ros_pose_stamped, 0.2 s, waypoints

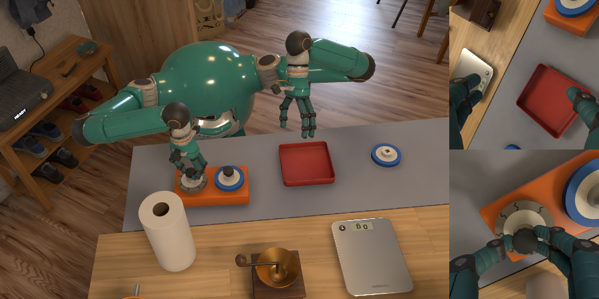R 470 -121 1006, 0 0 -100, 58 81 0, 23, tips 0 -21 145, 12 19 146, -12 20 146. L 473 201 1105, 51 -17 -85, -85 -29 -45, 108, tips 0 63 145, 12 -62 147, -12 -62 147. Base. Camera 1276 -93 1980, -66 7 -75, 20 98 -9
right_pose: {position: {x: 0.4696, y: -0.1214, z: 1.0060}, orientation: {x: -0.307, y: -0.952, z: -0.001, w: 0.001}}
right_gripper: {position: 0.0229}
right_thumb: {thumb_x: 0.0000, thumb_y: -0.0206, thumb_z: 0.1453}
right_index: {index_x: 0.0115, index_y: 0.0193, index_z: 0.1463}
right_middle: {middle_x: -0.0115, middle_y: 0.0195, middle_z: 0.1465}
left_pose: {position: {x: 0.4731, y: 0.2012, z: 1.1052}, orientation: {x: -0.761, y: 0.587, z: -0.262, w: 0.091}}
left_gripper: {position: 0.1076}
left_thumb: {thumb_x: 0.0000, thumb_y: 0.0629, thumb_z: 0.1453}
left_index: {index_x: 0.0115, index_y: -0.0618, index_z: 0.1470}
left_middle: {middle_x: -0.0115, middle_y: -0.0618, middle_z: 0.1470}
base: {forward: 0.0000, left: 0.0000, turn_left: 0.000}

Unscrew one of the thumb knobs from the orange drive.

right_pose: {position: {x: 0.4705, y: -0.1208, z: 1.0049}, orientation: {x: -0.323, y: -0.946, z: 0.002, w: 0.004}}
right_gripper: {position: 0.0258}
right_thumb: {thumb_x: 0.0000, thumb_y: -0.0226, thumb_z: 0.1453}
right_index: {index_x: 0.0115, index_y: 0.0213, index_z: 0.1463}
right_middle: {middle_x: -0.0115, middle_y: 0.0215, middle_z: 0.1465}
left_pose: {position: {x: 0.4729, y: 0.2012, z: 1.1052}, orientation: {x: -0.761, y: 0.587, z: -0.262, w: 0.084}}
left_gripper: {position: 0.1078}
left_thumb: {thumb_x: 0.0000, thumb_y: 0.0635, thumb_z: 0.1460}
left_index: {index_x: 0.0115, index_y: -0.0622, index_z: 0.1469}
left_middle: {middle_x: -0.0115, middle_y: -0.0622, middle_z: 0.1469}
base: {forward: 0.0001, left: -0.0001, turn_left: 0.000}
